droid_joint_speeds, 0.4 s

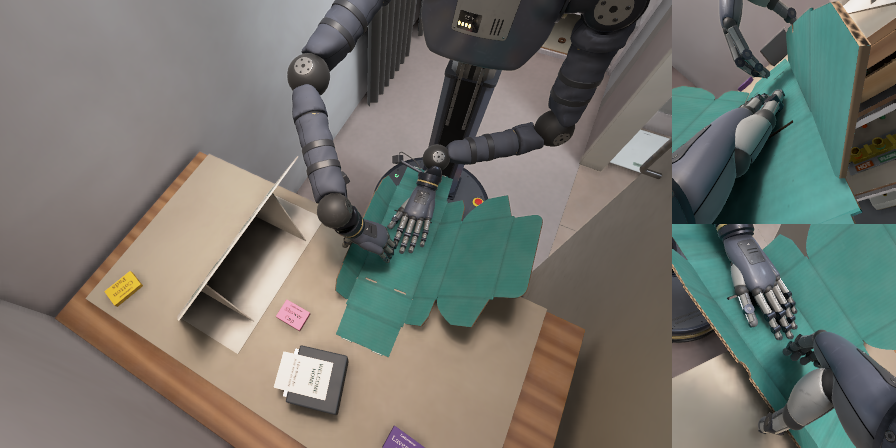R joints 70 18 -91 55 105 -68 -84, 572 -86 884, 7 -17 -98, -38 90 -19, 88, tips 15 -5 124, 21 98 125, 4 98 125, -13 99 122, -28 98 106. L joints 4 8 -59 89 -51 -61 80, 441 -13 782, 39 1 -92, -92 -3 -39, 30, tips 55 -104 74, 27 -143 97, 4 -153 102, -18 -145 97, -40 -122 85. Torso joints 798. Base. Camera 946 64 1782, -40 -24 -89, -41 91 -7

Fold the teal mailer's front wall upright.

[0.06, -0.25, -0.23, 0.00, -0.35, 0.08, 0.41, 0.18, 0.000, 0.000, 0.000, 0.000, 0.000, 0.000, 0.000, 0.000, 0.000, 0.000, 0.000, 0.000, 0.000, 0.000, 0.000, 0.00, 0.00, 0.00, -0.01, 0.00, 0.00, 0.00, 0.84, 0.000, 0.000, 0.000, 0.000, -0.006, -0.001, 0.000, 0.000, 0.000, 0.000, 0.000, 0.000, 0.000, 0.000, 0.000, 0.000, 0.000, 0.000, 0.000]
